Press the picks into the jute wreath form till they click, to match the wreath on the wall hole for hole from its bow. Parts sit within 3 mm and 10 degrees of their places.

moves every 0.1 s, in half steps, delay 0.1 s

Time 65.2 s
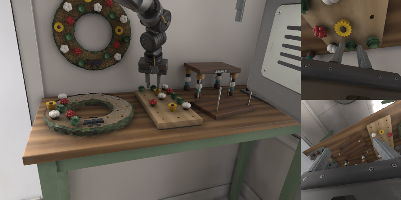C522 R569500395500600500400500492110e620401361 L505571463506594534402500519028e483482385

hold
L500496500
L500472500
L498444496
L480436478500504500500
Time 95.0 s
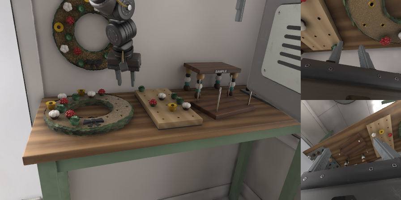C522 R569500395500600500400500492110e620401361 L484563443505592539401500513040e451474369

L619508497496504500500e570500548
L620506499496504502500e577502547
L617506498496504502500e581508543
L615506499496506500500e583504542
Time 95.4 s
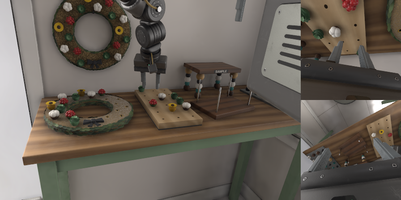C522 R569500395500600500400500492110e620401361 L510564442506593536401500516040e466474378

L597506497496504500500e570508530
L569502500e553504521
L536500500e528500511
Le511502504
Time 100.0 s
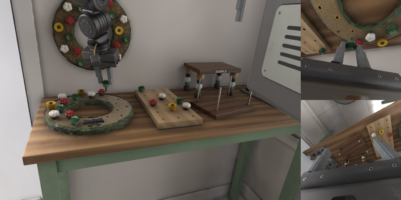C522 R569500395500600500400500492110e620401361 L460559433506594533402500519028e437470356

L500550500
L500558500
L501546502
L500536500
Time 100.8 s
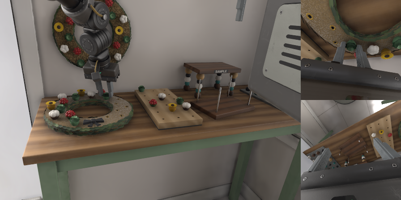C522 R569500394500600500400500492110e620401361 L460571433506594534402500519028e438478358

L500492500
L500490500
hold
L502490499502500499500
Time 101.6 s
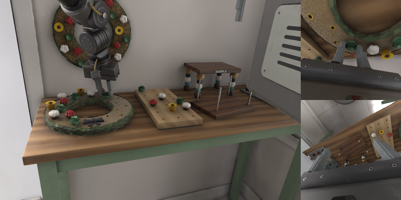C522 R569500395500600500400500492110e620401361 L460570433506594533402500519028e438477358

L502502499500500500510
L502502499500500500508
hold
hold
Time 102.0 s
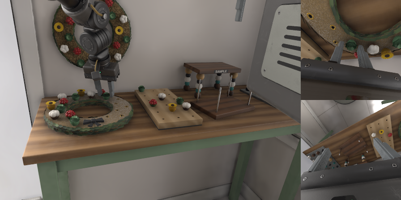C522 R569500395500600500400500492110e620401361 L460570433506594533402500519036e438477358

L500496500
L500476500
L504454500500500500505e496470495
L527454500e502466504
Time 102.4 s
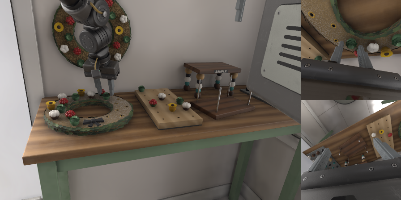C522 R569500395500600500400500492110e620401361 L461565434506594534402500519036e438475357

L554468505
L581488507
L597496511
L605504511
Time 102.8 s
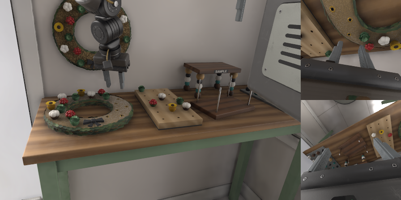C522 R569500395500600500400500492110e620401361 L474563435506594533402500519041e442472362

L607504510e553502545
L607506510e559502547
L607506510e563506547
L607508510e565510546
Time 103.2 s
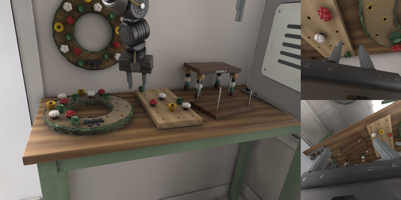C522 R569500395500600500400500492110e620400361 L497564437506594533402500519041e453473371

L603508510e566508543
L584506508e557504534
L560504504
L532500502
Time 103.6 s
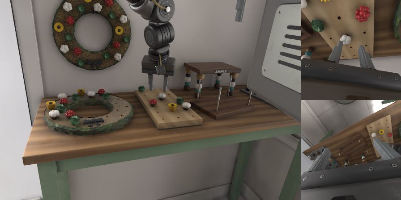C522 R569500395500600500400500492110e620401361 L512565438506594533402500519041e465474378

hold
hold
hold
hold
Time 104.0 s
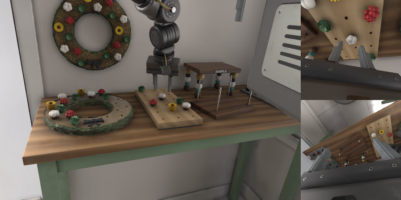C522 R569500395500600500400500492110e620401361 L512565438506594533402500519041e466475378

L500518500
L500532500
L499536498
L500524500
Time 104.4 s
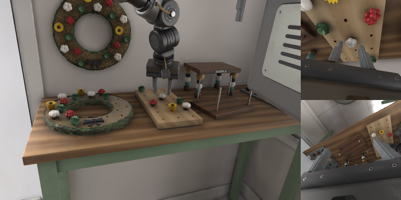C522 R569500395500600500400500492110e620401361 L512569438506594533402500519041e466478379

L500512500
hold
hold
L499500498500500500478
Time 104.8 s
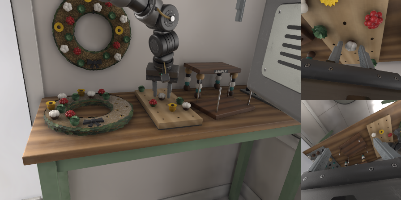C522 R569500395500600500400500492110e620401361 L512571438506594533402500519041e466479379

hold
hold
hold
L500494500
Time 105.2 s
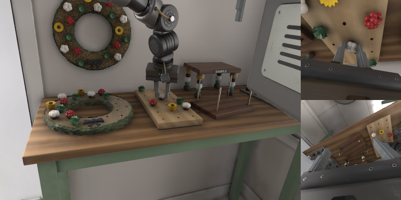C522 R569500395500600500400500492110e620401361 L512571438506594533402500519028e466479379

L500470500
L496446500
L472450498502510499500e469462486
L445470496500520500500
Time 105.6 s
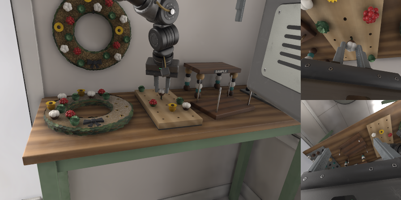C522 R569500395500600500400500492110e620401361 L509563438507594534403500522028e464474377

L419486493500530500500
L405490493500534500500
L398490492500538500500
L398488492500538500500
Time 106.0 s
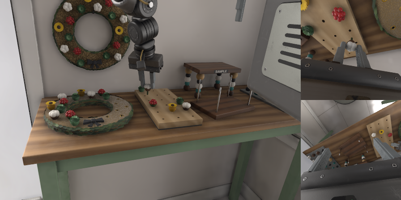C522 R569500395500600500400500492110e620400361 L491561437515594531410500544028e451472369

L401486488500538500500e450486458
L403488489500536500500e460480464
L420490492500530500500e472484474
L442492495500520500500
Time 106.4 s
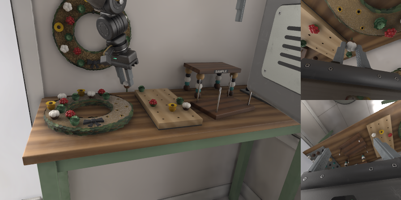C522 R569500395500600500400500492110e620400361 L474559435522594527422500563028e443469362

L470496497500510500500
hold
hold
hold
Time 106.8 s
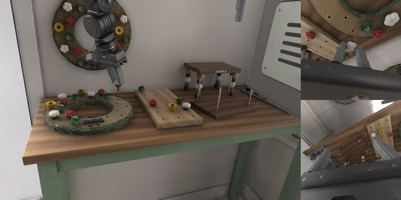C522 R569500395500600500400500492110e620400361 L472559435522594526424500565028e441468361

hold
L500526500
L500550500500502500500
L500560500
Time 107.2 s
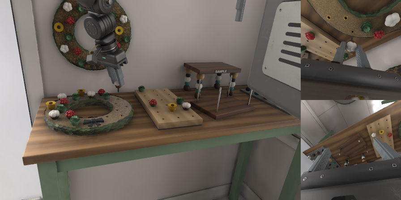C522 R569500395500600500400500492110e620400361 L472563435523594526424500565028e442471362

L499546503
L501538502
L500532500
L501522497
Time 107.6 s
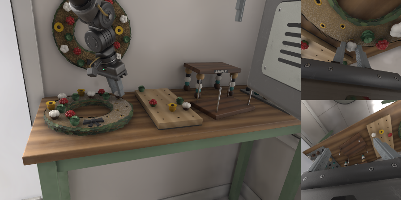C522 R569500395500600500400500492110e620400361 L472571435523594526424500566028e443476363

L500512500
L500502500
L500492500
L500490500
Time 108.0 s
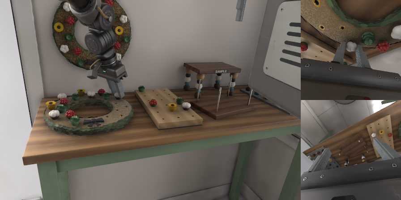C522 R569500395500600500400500492110e620400361 L472571435523594526424500565028e443476363

hold
hold
hold
hold
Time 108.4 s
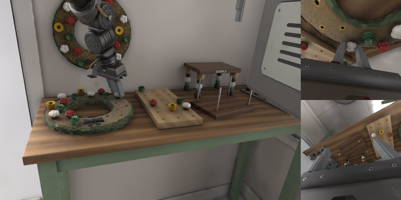C522 R569500395500600500400500492110e620400361 L471570435523594526424500565028e443476363

hold
L502500499
L502502499500500500510
L502502499500500500508
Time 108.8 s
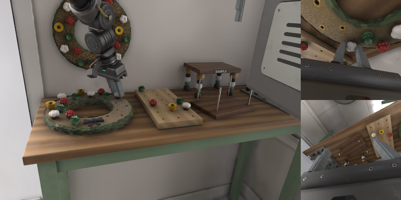C522 R569500395500600500400500492110e620400361 L472571435522594526424500565028e443476363

hold
L499500498
L499496498
L499476498
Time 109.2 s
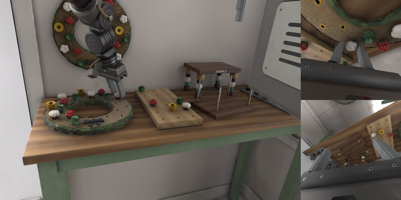C522 R569500395500600500400500492110e620400361 L472570435522594526424500565036e443476363

L504454498500498500505
L525454488500492500500e489464492
L551470477500484500500e495478494
L576488465500478500500e498494496
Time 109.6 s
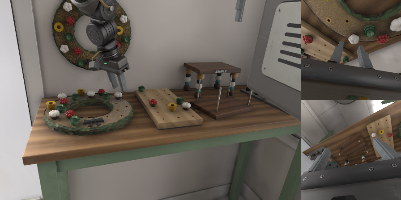C522 R569500395500600500400500492110e620401361 L478563432521594527420500560041e442471361

Re499500498 L590496460500472500500e505500506
L597504457500470500500e517504516
L600502458500470500500e528504524
L601508455500470500500e539508534
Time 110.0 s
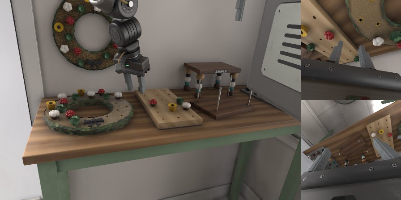C522 R569500395500600500400500492110e620400361 L494563425515594531411500545041e444471364

L599508456500470500500e550506542
L599506456499470498500
L595506458499470498500
L578506464499476498500
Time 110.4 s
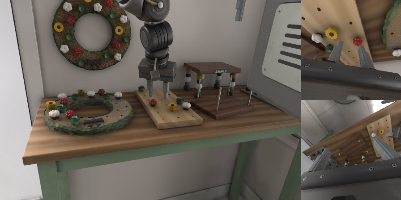C522 R569500395500600500400500492110e620400361 L514565416508594533403500525041e455473372

L558502474500482500500
L531502485
L513500494500496500500
hold
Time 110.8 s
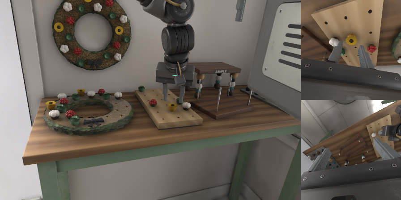C522 R569500395500600500400500492110e620400361 L520565413506594534402500519041e462474376

hold
hold
L500518500
L500534500
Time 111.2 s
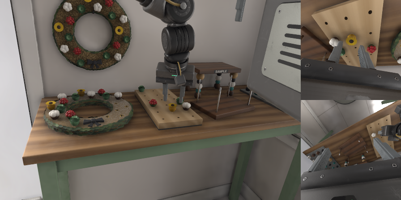C522 R569500395500600500400500492110e620400361 L520566413507594534402500519041e462474376

L498536501
L499522503e504508503
L500510500e505498502
Le503498501
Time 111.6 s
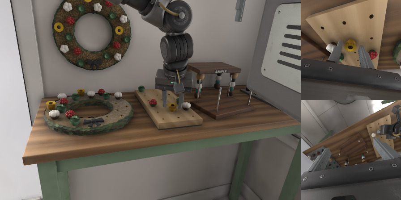C522 R569500395500600500400500492110e620401361 L520571414506594534402500519041e462477377

hold
L500500500500500500478
L500500500
hold
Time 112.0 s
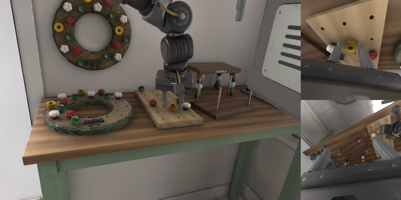C522 R569500395500600500400500492110e620401361 L520571414506594534402500519030e462477377

hold
L500494500
L500470500
L496446502
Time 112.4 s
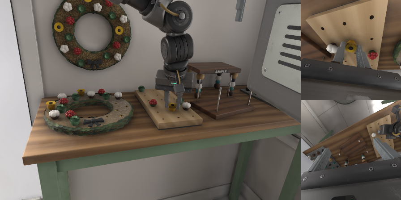C522 R569500395500600500400500492110e620401361 L520569414506594534402500519028e462476376

L478440504
L452450510
L425466515
L410476520e435480454
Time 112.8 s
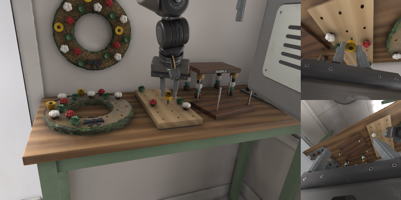C522 R569500395500600500400500492110e620401361 L512559415506594534402500519028e455470372

L400484522
L397488522
L399492521
L399494521
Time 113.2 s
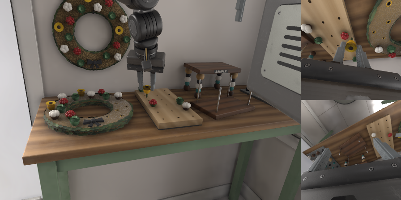C522 R569500395500600500400500492110e620401361 L493557419507594534402500519028e443468362

L400500522e460500459
L401506522e467500465
L421508516
L443512510
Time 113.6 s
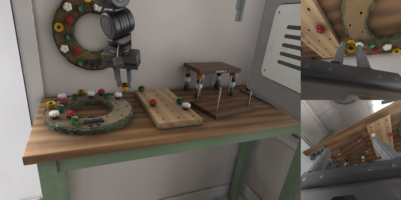C522 R569500395500600500400500492110e620400361 L474558423507594534402500519028e436469355

L471508505
hold
hold
hold
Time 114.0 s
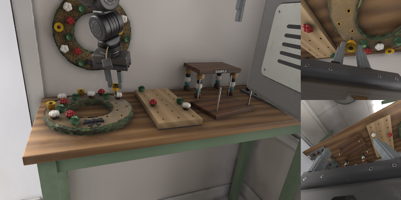C522 R569500395500600500400500492110e620400361 L471559424507594534402500519028e434470353

hold
L500526500
L498550501
L500558500
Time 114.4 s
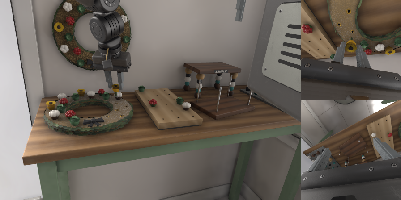C522 R569500395500600500400500492110e620400361 L471563424506594534402500519028e435472354

L501546502
L500536500500500500500
L499534498
L500522500
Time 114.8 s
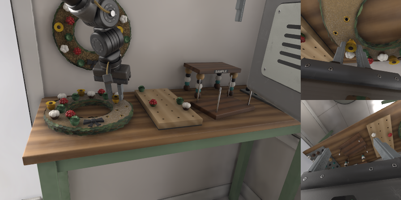C522 R569500395500600500400500492110e620400361 L471571424507594534402500519028e436477355

hold
L500502500
L499492498
L499490498
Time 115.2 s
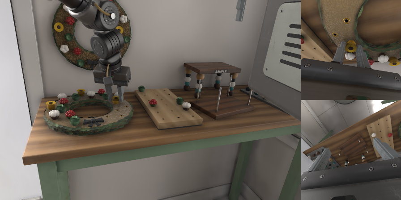C522 R569500395500600500400500492110e620400361 L471571424506594534402500519028e436477355

hold
hold
hold
hold
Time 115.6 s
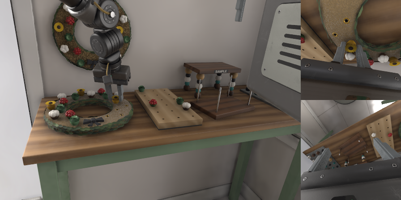C522 R569500395500600500400500492110e620400361 L471570424507594534402500519028e436477355

hold
L500498500e505494506
L500502500500500500510
L502500499500500500508
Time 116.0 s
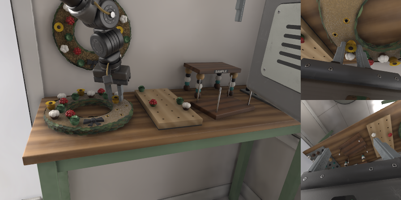C522 R569500395500600500400500492110e620401361 L471571424506594534402500519028e436476355

hold
L501498497
L499498498
L499476498
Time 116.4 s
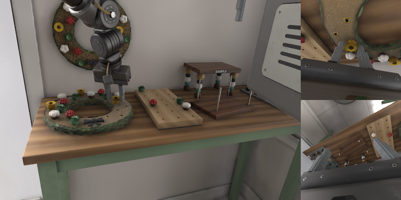C522 R569500395500600500400500492110e620400361 L471571424506594534402500519036e436476355

L502456504500498500505
L514458524502492499500
L531482545503484501500
L546498571504476500500
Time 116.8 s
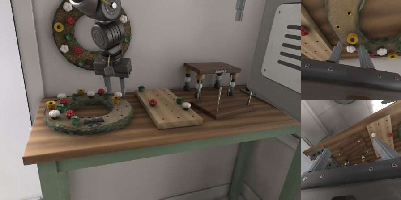C522 R569500395500600500400500492110e620401361 L473564428505594535401500514041e438473358

L552504584504470500500e573506571
L556502591506468499500e584506572
L555500589507468501500
L554500587507470501500
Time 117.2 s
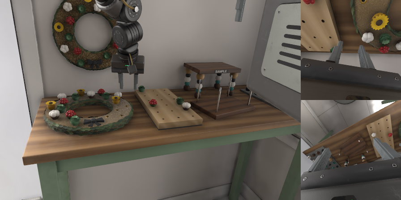C522 R569500395500600500400500492110e620401361 L484565447497592539400500491041e453475371

L553500585507470501500
L543500570505476502500
L532500551505482502500
L515500526503490501500
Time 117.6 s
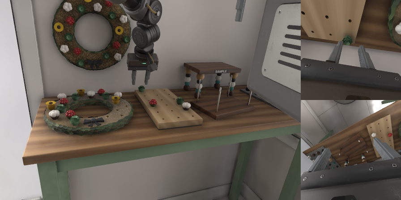C522 R569500395500600500400500492110e620400361 L492565458491591540403500477041e470479380

L506500508
hold
hold
hold
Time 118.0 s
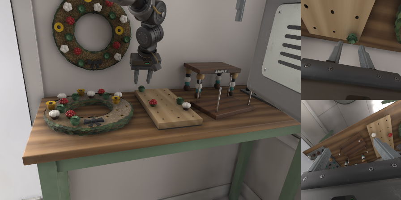C522 R569500395500600500400500492110e620400361 L492565459490591541403500475041e472479381

L500516500
L498532501
L499536498
L498524501
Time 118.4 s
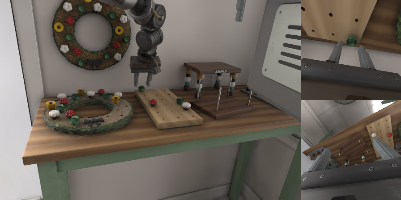C522 R569500395500600500400500492110e620401361 L492570460490591541403500475041e473482381

hold
L500502500
hold
L500500500501500502478
L500500500
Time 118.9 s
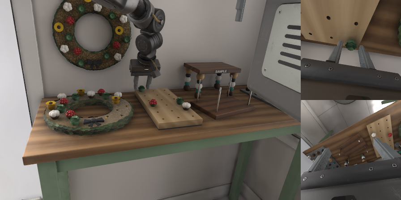C522 R569500395500600500400500492110e620401361 L492571460490591541403500476041e473483381

hold
hold
L500484500
L500456500e493464499
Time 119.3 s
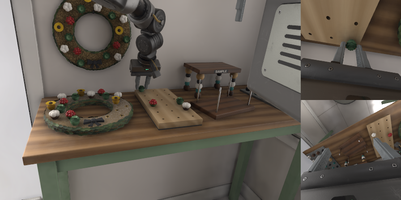C522 R569500395500600500400500492110e620401361 L492570460489591541403499476028e473483381

L497444484
L488460457
L480482427
L472488411
